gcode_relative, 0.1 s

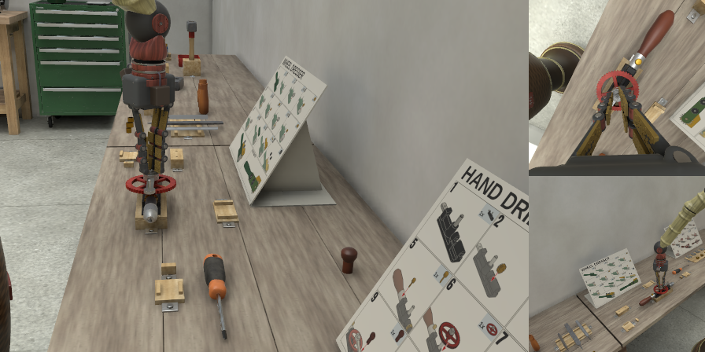R 496 132 884, -1 1 -100, 97 25 -1, 15. Base. Camera 132 -909 1255, 49 80 -34, 86 -51 4

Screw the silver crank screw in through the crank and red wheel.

G91 G1 X0.2 Y-0.1 Z7.9 A0.0 B0.0 C0.0 S16.0
